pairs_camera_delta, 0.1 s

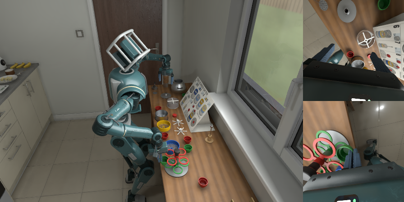R 51 355 1265, 14 83 54, -99 17 0, 3. L 125 -172 1829, 2 84 53, 83 28 -48, 110. Base. Camera 1057, -3 -85 -53

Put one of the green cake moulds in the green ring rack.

R: position x=+21 y=+1 z=+4 rotation rx=+0.0 ry=+0.2 rz=+0.0 grip=-3 | L: position x=+0 y=+0 z=+0 | base forward=+0 left=+0 turn_left=+0.0
